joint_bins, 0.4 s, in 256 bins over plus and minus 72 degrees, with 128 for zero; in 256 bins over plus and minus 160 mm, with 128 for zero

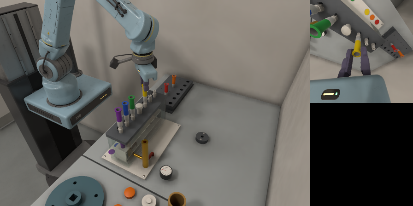R joints -11 19 -15 102 -14 71 -75, 522 -5 1056, 0 0 -100, -76 65 0, 20. Torso joints 492. Camera 857 -538 1464, -38 69 -62, 88 48 0

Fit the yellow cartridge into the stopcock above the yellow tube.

128 128 128 128 128 128 128 123 128
